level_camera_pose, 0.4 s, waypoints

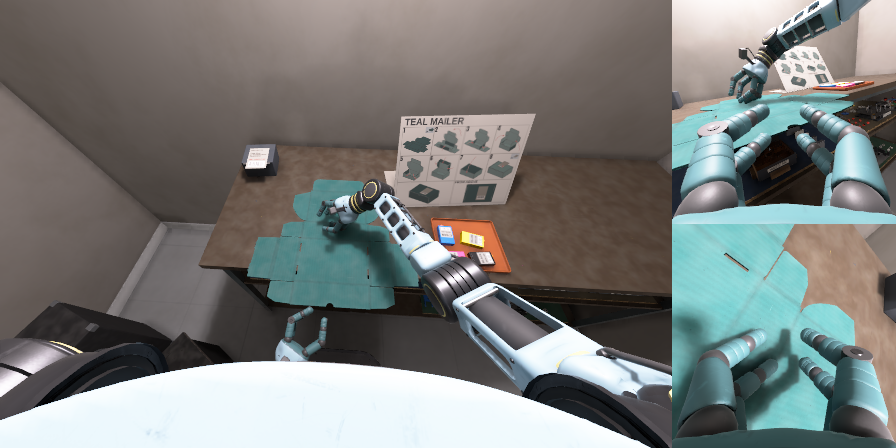R -31 624 432, -66 74 12, -34 -44 83, 34, tips 18 -25 131, 19 25 131, -19 25 131, -19 -15 128. L -53 631 123, 55 -15 82, 83 12 -54, 31, tips 19 24 131, 19 -23 131, -19 -23 131, -19 23 131. Base. Head 4 56. Camera 1454, 0 83 55, 100 0 0
R492656358434574512466456583034t500500500i500500500m500500500r500500500 L487658281555485582583512446031t500500500i500500500m500500500r500500500 B500500500 E500500

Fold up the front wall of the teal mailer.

R492657357434574511466457584034r500463505 L483671283559503581581500441032t500501500i500499500m500499500r500501500
